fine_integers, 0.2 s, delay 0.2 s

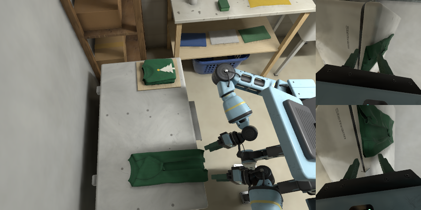R 482 -79 870, 84 12 -53, 53 7 85, 56. L 478 67 872, 84 -13 -53, 53 -6 85, 54. Base. Camera 742 225 1940, -2 -48 -88, -100 9 -3
48209,-7875,86959,15120,17380,9602,5616,47774,6689,87174,16926,14759,7940,5355,0,0,0

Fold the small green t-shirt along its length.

49680,-7323,85594,14929,17196,9758,5616,49198,5996,85774,16706,14522,8195,5655,25,-8,0
